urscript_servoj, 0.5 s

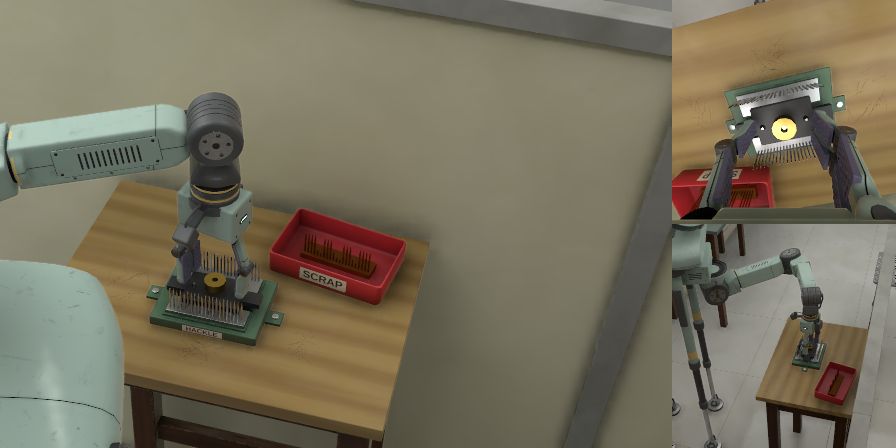R joints -17 101 78 104 77 99 123, 612 -284 60, 0 0 -100, 54 84 0, 70. Torso joints 529. Base. Camera -457 -253 1065, 75 -13 -65, -12 -99 7
servoj([-0.2964, 1.7570, 1.3593, 1.8165, 1.3360, 1.7267, 2.1540])
rq_move(106)
set_torso([0.529])
set_base([0.000, 0.000, 0.0000])

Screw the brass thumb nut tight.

servoj([-0.3506, 1.7915, 1.2886, 1.8981, 1.3457, 1.7045, 2.1175])
set_base([0.000, 0.000, 0.0001])
